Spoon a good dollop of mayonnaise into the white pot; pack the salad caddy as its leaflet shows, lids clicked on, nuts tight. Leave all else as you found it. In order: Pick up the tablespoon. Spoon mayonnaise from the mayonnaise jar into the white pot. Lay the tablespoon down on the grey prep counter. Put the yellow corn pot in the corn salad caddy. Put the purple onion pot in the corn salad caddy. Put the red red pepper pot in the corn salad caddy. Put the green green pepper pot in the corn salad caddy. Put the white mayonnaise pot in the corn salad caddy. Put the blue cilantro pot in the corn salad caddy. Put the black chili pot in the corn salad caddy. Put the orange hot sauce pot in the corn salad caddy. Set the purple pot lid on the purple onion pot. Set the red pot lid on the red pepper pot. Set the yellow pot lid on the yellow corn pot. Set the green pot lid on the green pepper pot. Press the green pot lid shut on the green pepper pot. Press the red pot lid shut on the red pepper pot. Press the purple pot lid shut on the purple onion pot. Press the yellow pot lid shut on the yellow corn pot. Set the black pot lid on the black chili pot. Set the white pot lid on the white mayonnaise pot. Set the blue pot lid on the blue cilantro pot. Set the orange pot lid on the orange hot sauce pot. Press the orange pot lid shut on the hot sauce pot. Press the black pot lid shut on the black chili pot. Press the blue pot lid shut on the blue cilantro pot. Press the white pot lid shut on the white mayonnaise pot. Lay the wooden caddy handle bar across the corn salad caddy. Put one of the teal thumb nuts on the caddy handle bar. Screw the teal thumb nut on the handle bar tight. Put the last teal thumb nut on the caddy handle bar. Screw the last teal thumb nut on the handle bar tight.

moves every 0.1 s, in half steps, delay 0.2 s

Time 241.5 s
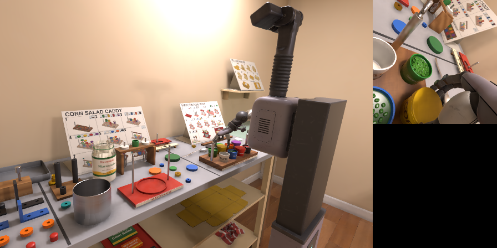C513 R556595540499600499400499503059t513503605i520574606m506574605r492536547e650529541

Rt500495500r500498505
Rr500499505
Rr500499505
R498488498
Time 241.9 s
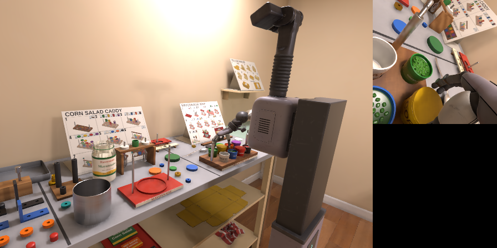C513 R556595540499600499400499503074t513496605i521582606m506582605r492534552e650529540

R498466500r500500502
R500452520
R504454552
R510472586
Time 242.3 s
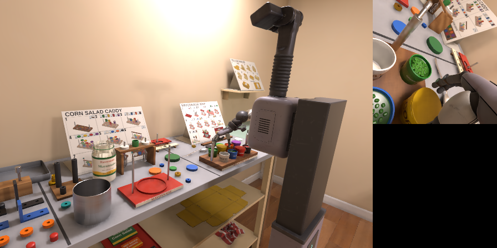C513 R556592541499600499400499503074t513496605i521582606m506582605r492533555e651529540

R512494610
R514512622
R512524628500500498500
R514528628
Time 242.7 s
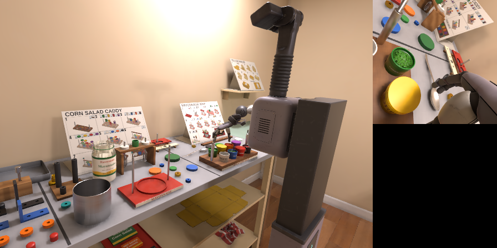C513 R558588554499600499400499503074t513496605i521582606m506582605r492534555e651528540

R514528630
R514528628e452504528
R514526624e446510528
R512522610502498500500e444510526
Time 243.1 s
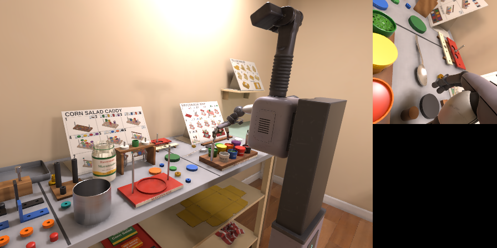C513 R560593575500600498400500503074t513496605i521582606m506582605r492534555e644526544

R508518588
R504512560
R502506532
hold
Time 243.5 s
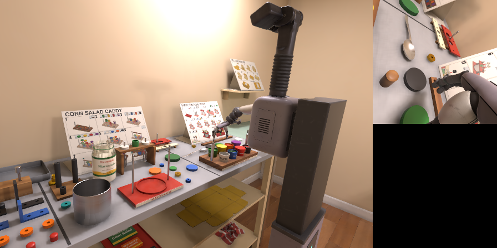C513 R562597593500600498400500502074t513496605i520582606m506582605r492534555e636528548

hold
hold
R500498498
hold
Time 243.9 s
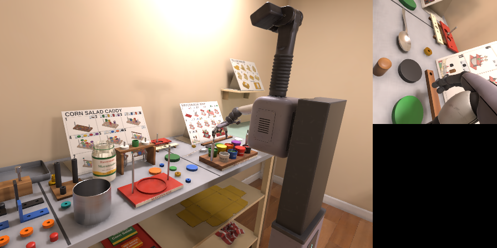C513 R562597595500600499400500502074t513496605i520582606m506582605r492534555e635528548

hold
hold
R500496496
hold
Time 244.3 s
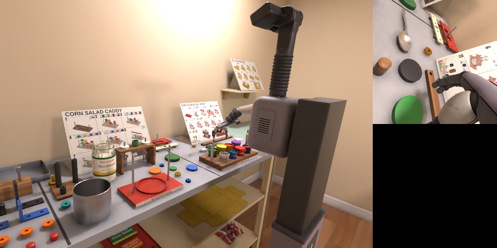C513 R562597595500600499400500502074t513496605i520582606m506582605r492534555e635528548

hold
R500498498
hold
hold
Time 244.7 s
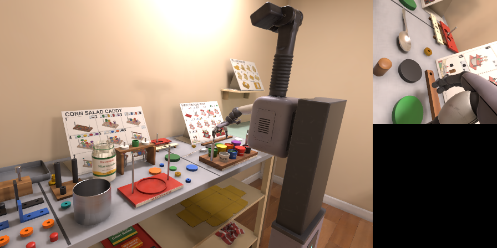C513 R563597595500600499400500502074t513496605i520582606m506582605r492534555e635528548

R500516498
R500534498502500500500
R500552498
R500560500502502500500
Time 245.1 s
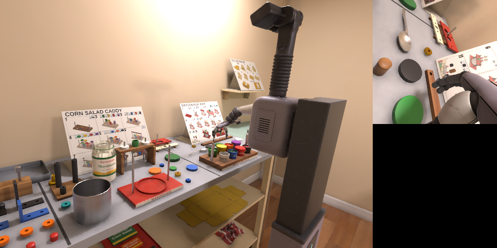C513 R563598595500600499400500502074t513496605i521582606m506582605r492534555e634529548

R500556500
R500548498
R500532498
hold
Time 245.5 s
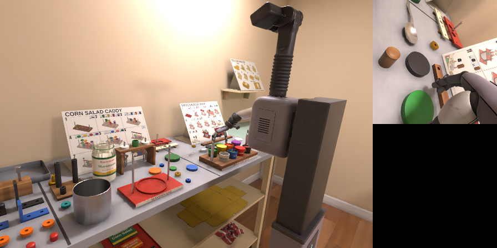C513 R563608595500600500400500503074t513496605i520582606m506582605r492534555e632532549

hold
hold
hold
Rt500505500i499496500m500495500
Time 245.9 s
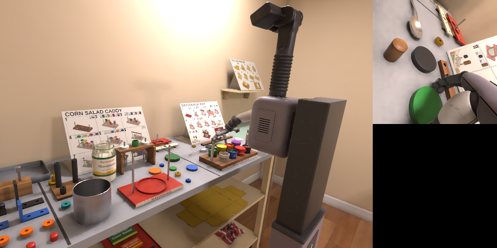C513 R563611595500600500400500503074t513496605i520582606m506582605r492534555e631533549

hold
Ri500496500m500495500
Rt500504500i500497500m500495500
Rt500504500i500497500m500495500
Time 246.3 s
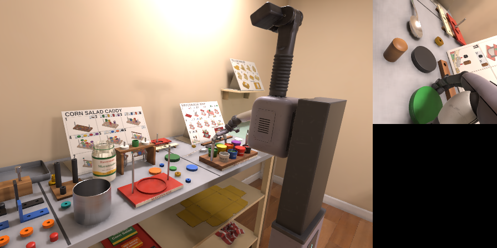C513 R563611595500600500400500503066t513500605i520579606m506578605r492534555e631533549

Rt500504500i500496500m500495500
Rt500504500m500495500
Rt500504500i500496500m500495500
Rt500499500i500496500m500501500
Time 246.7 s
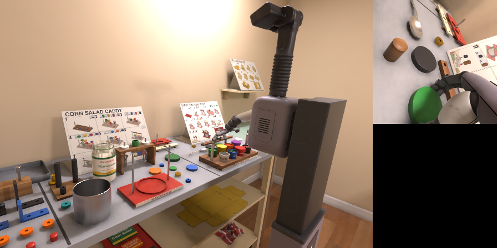C513 R563611595500600500400500503057t513504605i520575606m505573605r492534555e631533549

Rm500501500
Rt500505500i500499500m500497500
R498498498t500517499i500496500m500492499r500501498
Rt501527497i499491499m500488498r500500497
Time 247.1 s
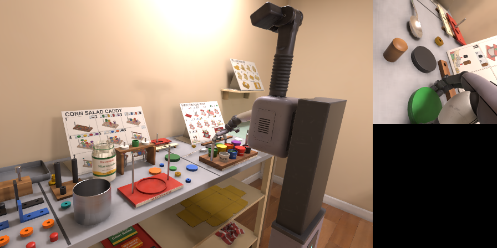C513 R563611595500600500400500503057t513503605i520572606m505573605r492534555e631533549

Rt502527496i499488499m500487497
R500486498t502527496i499486499m499485497r500500498
R500462496r500500498
R494440480500498500500r500500498
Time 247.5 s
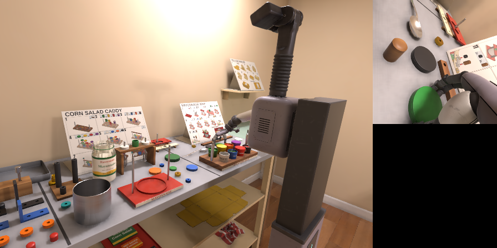C513 R563611595500600500400500503052t513507605i520572605m505571605r492534553e631533549

R486426450500496500500r500500498
R476426418500492500500
R468436394500490500500r500500498e550480480
R464448378500490500500e544486480
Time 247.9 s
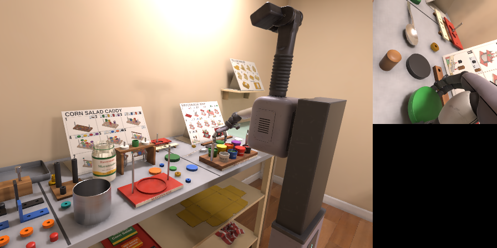C513 R562602592500600500400500502052t513506605i520571605m505571605r492534550e636528548

R462454372500490500500
R462456370500490500500r500501499
R460458370500488500500
R460458370498488500500
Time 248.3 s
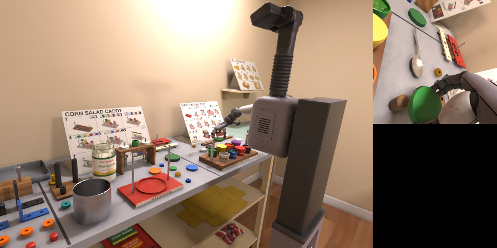C513 R556593573500600501400500496052t513506605i520571605m505571605r492534549e642526545

R462458370498488500500
R462458370498488500500r500501499
R462458370500490500500
R464470374500490500500e468480512
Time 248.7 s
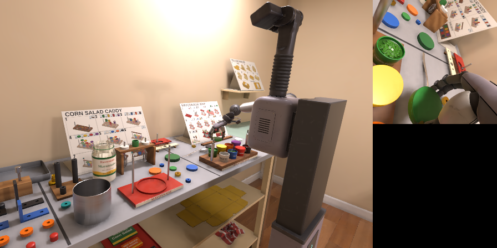C513 R549587552500600500401500490052t513506605i520571605m505571605r492535548e642523545

R466492382500490500500
R472518406498492500500
R482538442
R490540472
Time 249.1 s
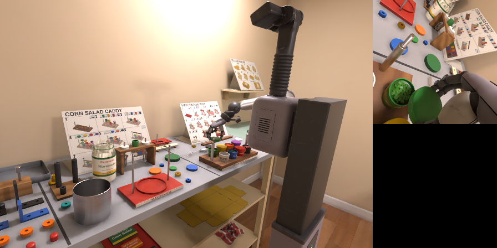C513 R544583533500600501401501484052t513506605i520571605m505571605r492536547e636519547

R498530490
R500514496
hold
hold
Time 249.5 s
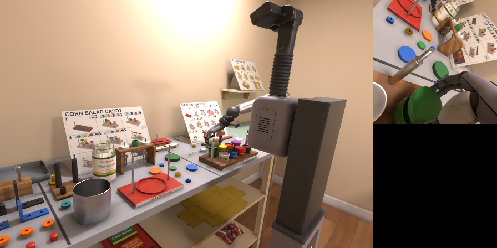C513 R542589528500600500402500483052t513506605i520571605m505571605r492536547e633520548

hold
hold
hold
R498500498
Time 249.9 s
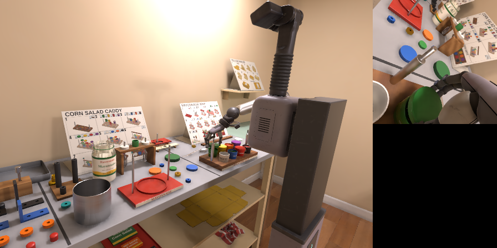C513 R542589528500600500402500483052t513506605i520571605m505571605r492536547e633520548

hold
hold
hold
R498508500
